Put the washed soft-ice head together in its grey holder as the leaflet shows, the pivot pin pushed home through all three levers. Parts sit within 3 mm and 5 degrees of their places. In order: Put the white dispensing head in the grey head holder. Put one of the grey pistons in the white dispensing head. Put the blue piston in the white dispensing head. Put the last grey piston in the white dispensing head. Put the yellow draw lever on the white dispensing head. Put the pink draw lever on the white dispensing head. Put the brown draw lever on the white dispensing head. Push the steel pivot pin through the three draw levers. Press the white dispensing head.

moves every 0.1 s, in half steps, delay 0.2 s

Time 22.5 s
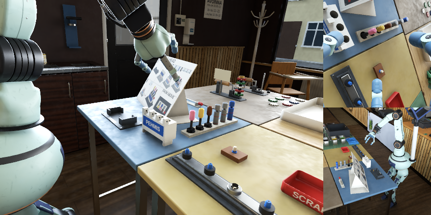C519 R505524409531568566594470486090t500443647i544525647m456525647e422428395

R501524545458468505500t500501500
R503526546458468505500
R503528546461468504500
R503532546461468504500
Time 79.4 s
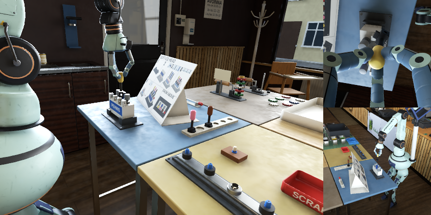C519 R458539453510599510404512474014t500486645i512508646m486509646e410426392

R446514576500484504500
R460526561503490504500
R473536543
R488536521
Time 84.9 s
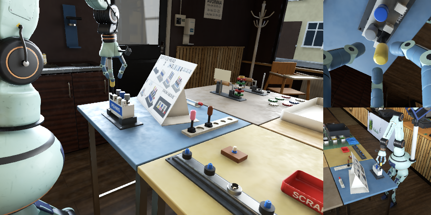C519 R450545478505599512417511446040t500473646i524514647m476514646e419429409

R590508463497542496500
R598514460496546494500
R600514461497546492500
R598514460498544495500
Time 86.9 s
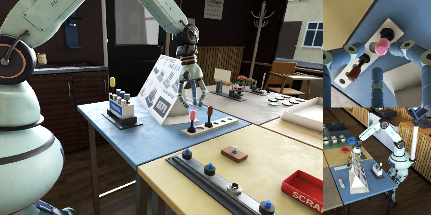C519 R534563443519597486430524567039t500473646i524514646m476514646e459451420

hold
R500510500
R501522498
R501530498
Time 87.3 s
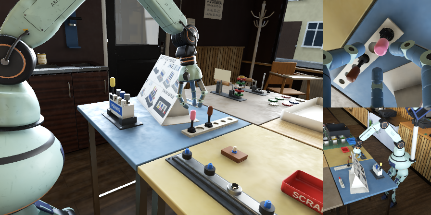C519 R534564443520597486430524567039t500473646i524514646m476514646e459451420

R500532500
R500526500
R500518500
R500510500
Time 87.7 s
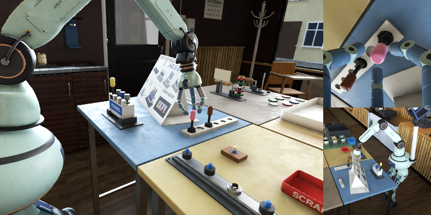C519 R534570443520597486429524567039t500473646i524514646m476514646e461454422

R500504500
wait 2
Rt500505500i496498500m504498500
hold
Rt500505500i496498500m504498500
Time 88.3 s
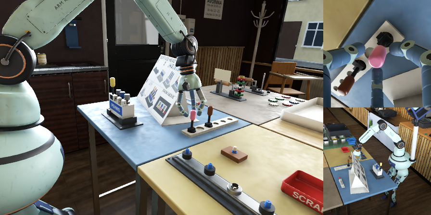C519 R534571443520597486429524567039t500473646i524514646m476514646e462455422

Rt500505500i496498500m504498500
Rt500505500i496498500m504498500
Rt500505500i496498500m504498500
Rt500505500i496498500m504497500
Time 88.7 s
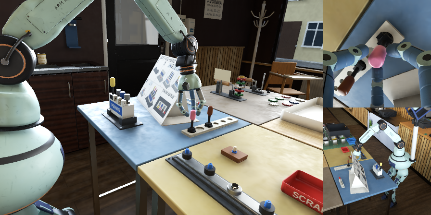C519 R534571443520597486430524567027t500480646i519511646m481512646e462455422

Rt500505500i496498500m504497500
Rt500499500i496498500m499500500
Rt500507497i491495496m509495496
Rt500520488i476486483m525486483
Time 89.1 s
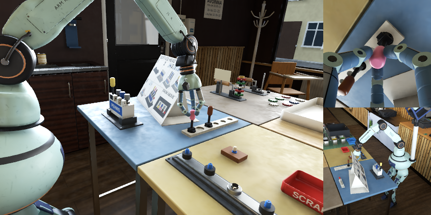C519 R534571443520597486430524567019t500484647i516509647m484510647e462455422

Rt500525484i471483477m531483477
R500498500t500523485i472484478
R500486500t500522487
R500474500
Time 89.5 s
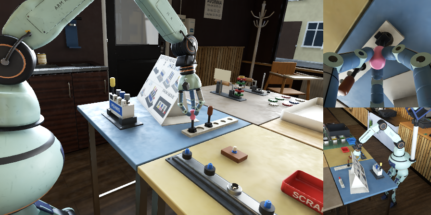C519 R534571443520597486430524567015t500487645i513508646m485509646e462455422

R500468500
R500470500
R500480500
hold
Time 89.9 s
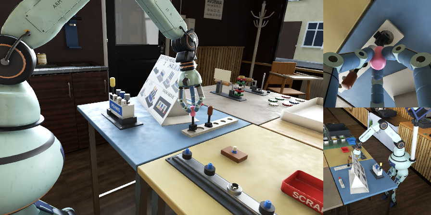C519 R534566443520597486430524567015t500487645i513508646m485509646e459452421

hold
hold
R497482501
R493460501500498500500
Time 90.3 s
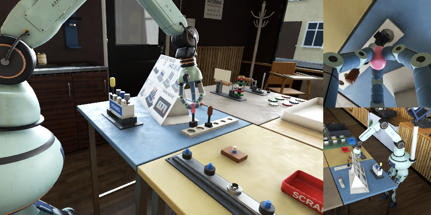C519 R534564443520597486430524567015t500487645i513508646m485509646e459451420

R478444505500492500500
R457440511499484502500
R432448517501472503500
R415460522500462504500t500523486i471483476m531482476
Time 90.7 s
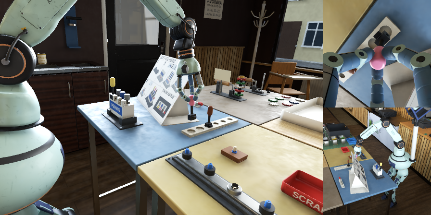C519 R529553445520597487425524562015t500487645i513508646m485509646e452445418

R407468524498456504500
R404472525500454504500t500526483i467481472m534480471
R405474524500454504500t500528481i465480468m537479467
R405474524500454504500t500530479i463479465m538478464
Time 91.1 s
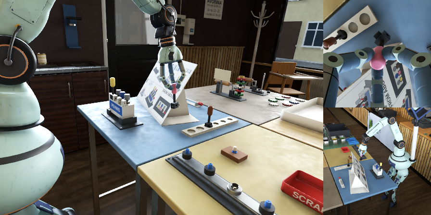C519 R509545450521598494409522535015t500487645i513508645m485509646e436435413

R404474525499454506500m538478465
R405472524499454506500
R407472524500454504500
R407474524500454504500
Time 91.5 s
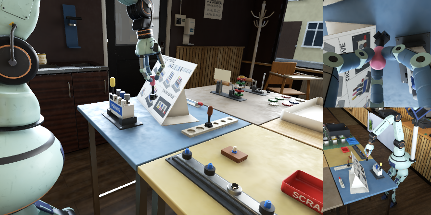C519 R488539455520598501402520502014t500487645i513508645m485509645e423429406

R404474525499452506500
R404476525499452506500
R407486524499456506500
R411502524500458504500
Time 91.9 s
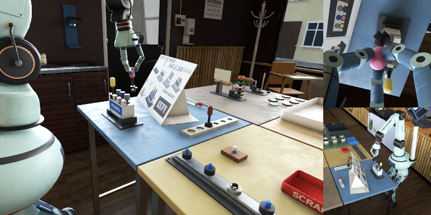C519 R467534461516598507407517467014t500487645i513508645m485509645e413427397

R426528520500466504500
R443552517500474504500
R468562511500484504500
R487556505
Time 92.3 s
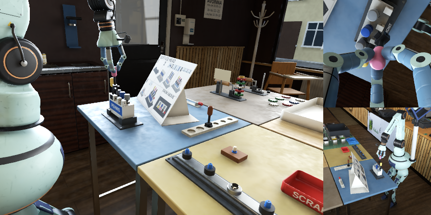C519 R452537465512599510418515446014t500487645i513508645m485509645e412426394

R495544502t499529480m539479465
R497528501502500501500
R500514500t499527482i465480469m537480468
Rt499522487i470484477m532483476
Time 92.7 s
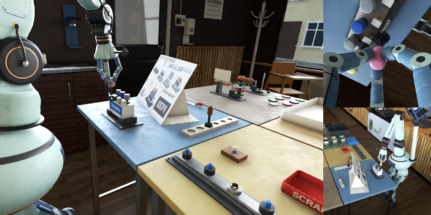C519 R449549466510599510420514442014t500487645i513508645m485509645e416427402

Rt499520488i472485479m530484478
Rt499520488
Rt499520488
R504500502499498502500
R507500503498496504500
R511500505498496504500
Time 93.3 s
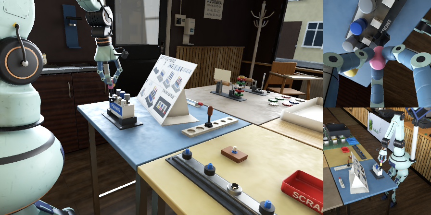C519 R449549466510599511420514441015t500487645i513508646m485509646e416428402

R510500507498496504500
R507500508
R506500507
R504500506
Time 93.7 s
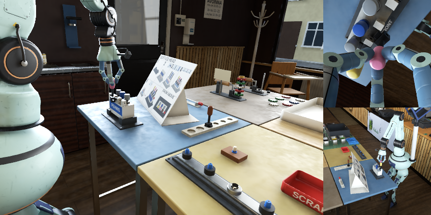C519 R451549467507599510422511439015t500487645i513508646m485509646e418428404

R505500504500498500500
R503500504500496500500
R504500502500496500500
R504502502500492500500
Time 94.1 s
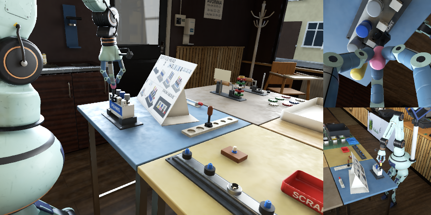C519 R452550468506599509422511438015t500487645i513508646m485509646e418428405

R504502502500490500500
R504502502500490500500
R504502502500490500500
R504500502500490500500
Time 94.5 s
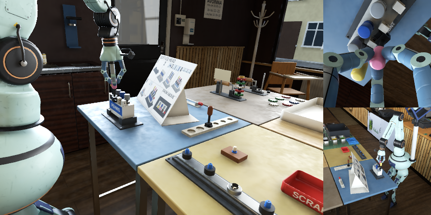C519 R452550469506599510426511434015t500487645i513508646m485509646e419429406

R504500502500492500500
R505502503500492500500
R506502505500492500500
R508500506500494500500
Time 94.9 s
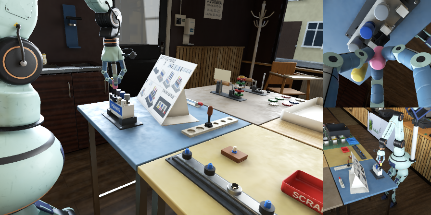C519 R453550469505599510430511429015t500487645i513508646m485509646e419429407

R510502507500494500500
Rt499520488i471485478
Rt499522487i470484476m532483475
Rt499525485i467482472m535481471
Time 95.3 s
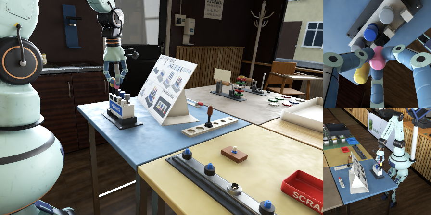C519 R455550471504599510435510425015t500487645i513508646m485509646e420429408

Rt499527482i464480467m538479466
Rt499522486i469484475m532483475
Rt500508496i488494494m512493494
Rt500499500i501501500m499501500
Rt500497500i503502500m498502500
Rt500495500i504502500m496502500
Rt500487500i509505500m491505500
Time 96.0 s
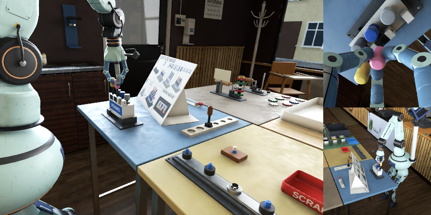C519 R455550471504599510435510425019t500485645i515509646m483510646e420429408

Rt500488501i509505501
Rt500493501i506503501m496502501
R500496500t500498501
R500480500
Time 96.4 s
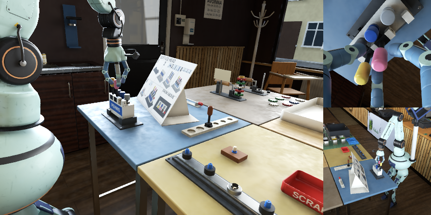C519 R455550471504599510435510425039t500473646i523514646m476514646e420429408

R503464499500502500500
R510448489502510501500
R519444474503520504500
R535466454506534505500
